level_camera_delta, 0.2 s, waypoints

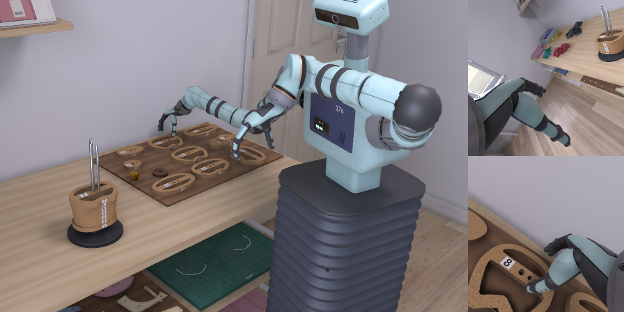R -218 855 2018, -19 97 -18, -71 0 71, 66, tips 12 0 105, 18 78 105, 4 79 105. L 77 512 1136, 0 100 0, 86 0 51, 81, tips 13 10 103, 18 -89 104, 3 -90 105. Base. Camera 1668, 3 42 90, 100 -6 0

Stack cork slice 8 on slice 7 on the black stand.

R500515500500500500499t500502500i500499500m500499500 L500500499500500500500 B500500500
